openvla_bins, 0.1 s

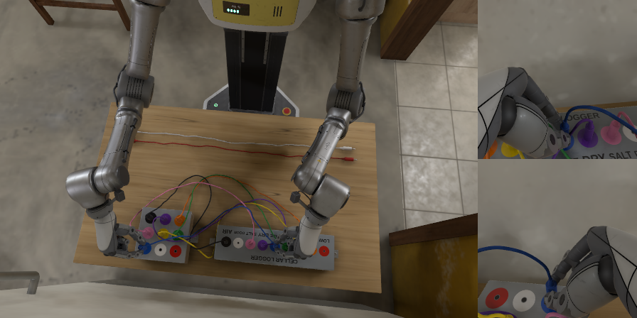R -278 245 917, 56 41 72, -27 91 -30, 0, tips 17 39 134, 21 63 136, 7 48 68, -11 47 60. L 113 249 941, -56 31 77, -7 -94 32, 0, tips 17 -40 134, 17 -61 135, 7 -49 67, -11 -47 60. Base. Camera 1045, -1 -31 -95

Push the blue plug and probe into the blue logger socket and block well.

129 128 127 128 128 128 0 128 123 130 128 132 130 128 128 129 128 127 130 128 128 126 128 128 128 0 127 133 131 127 123 131 128 128 129 128 128 128 128 128 128
